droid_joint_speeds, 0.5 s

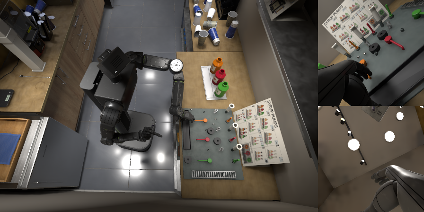R joints -20 14 -2 138 28 49 -29, 353 -246 371, 80 -18 57, -57 2 82, 81, tips 13 -10 103, 18 89 104, 3 90 105, -11 90 102, -24 88 86. L joints 90 9 -114 92 51 -74 109, 533 -27 73, -1 -1 -100, -98 -21 1, 70, tips 13 2 105, 18 -81 105, 3 -81 105, -10 -82 102, -24 -82 89. Torso joints 768. Base. Camera 439 -481 1275, -11 40 -91, 97 23 -1

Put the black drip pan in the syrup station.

[0.00, 0.00, 0.00, 0.00, 0.00, 0.00, 0.00, 0.00, 0.000, 0.000, 0.000, 0.000, 0.000, 0.000, 0.000, 0.000, 0.000, 0.000, 0.000, 0.000, 0.000, 0.000, 0.000, -0.17, -0.06, -0.07, -0.14, -0.15, 0.06, 0.06, 0.12, 0.000, 0.000, 0.000, 0.000, 0.000, 0.000, 0.000, 0.000, 0.000, 0.000, 0.000, 0.000, 0.000, 0.000, 0.000, 0.001, 0.000, 0.000, 0.000]
